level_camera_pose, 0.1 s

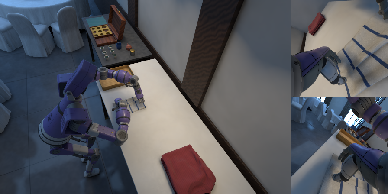R -204 1374 1095, -6 98 17, -36 -18 91, 53, tips 15 13 124, 21 81 125, 4 80 125, -12 81 122. L -6 1375 1185, 12 96 24, -39 -17 90, 52, tips 15 -13 124, 21 -80 125, 4 -81 125, -13 -81 121. Base. Camera 1416, 3 75 66, 100 -4 0
R449844524494598517464482591053t500500500i500500500m500500500r500500500 L498844546512596524461483590052t500500500i500500500m500500500r500500500 B500500500

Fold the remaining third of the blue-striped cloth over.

R450844523493598519464479591053t500499500m500501500r499499500 L498844545511596526461480590053
